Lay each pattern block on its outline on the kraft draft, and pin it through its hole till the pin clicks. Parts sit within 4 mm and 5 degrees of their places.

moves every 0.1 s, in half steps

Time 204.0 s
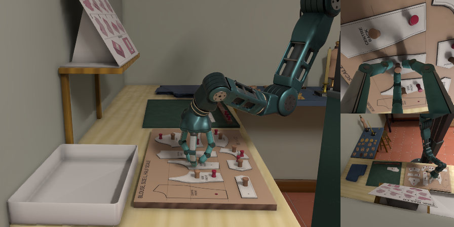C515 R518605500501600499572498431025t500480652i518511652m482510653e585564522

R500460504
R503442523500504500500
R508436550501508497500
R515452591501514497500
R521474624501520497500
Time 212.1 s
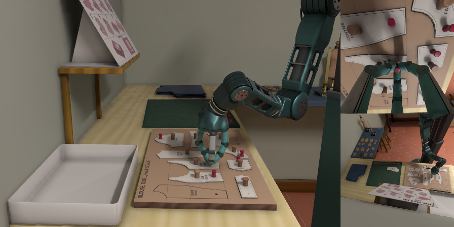C515 R530604498499600500580500440005t500488652i510505651m492505651e595568524

R501508502t500510495i486492492m513493492
R504514503t500517490i478488485m522488485
R504520503t500520488i474485481m525486481
R505524502t500520488m525486481
R505528502i474485480m525486481
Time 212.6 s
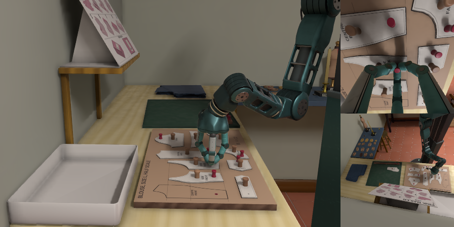C515 R530605498499600500580501439004t500489651i509505651m492504651e595569525

R505534502t500520488m525486481
R506538504
hold
hold
R504524500
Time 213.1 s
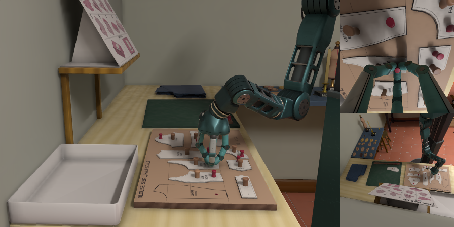C515 R530606499497600500580502439004t500489650i509505650m493504650e596569525

R503516501
R500506500
R499498498
hold
R500498500
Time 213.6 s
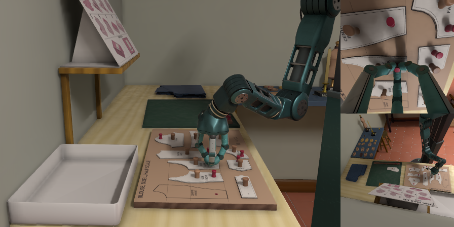C515 R530606498500600500580500439004t500489651i509505651m493504650e595569525

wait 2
R500500500t500516491i480488487m519489487
R500502500t500506497i493496496m507496496
Rt500499500i501500500m499500500
Rt500499500
Rt500498500i501501500m499501500
Rt500498500i501501500m498501500
Rt500494500i505503500m493504500
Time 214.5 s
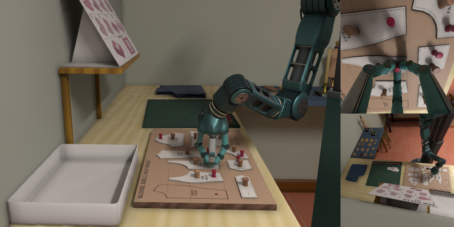C515 R530606498500600500580500440009t500486651i512507651m491505651e595569525

R500498500t500486500i511507500m487507500
R500482500t500484501i512507501m489506501
R499462503500502500500t500489501i507504501
R497442520500508500500t500499501
R494434546500514500500m498501501
